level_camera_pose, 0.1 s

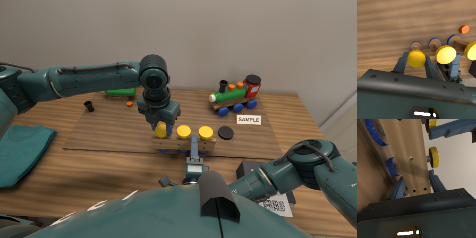R 50 466 292, 6 -1 100, 0 -100 -1, 59. L -53 412 319, 1 100 1, 90 0 -43, 44. Base. Head 10 49. Camera 528, 0 75 66, 100 0 0
R512617323506499600500400499059 L487603330501600501590500457044 B500500500 E500500

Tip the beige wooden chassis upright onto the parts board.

R513617323506499600500400499049 L487603330501600501590500457034 E499500
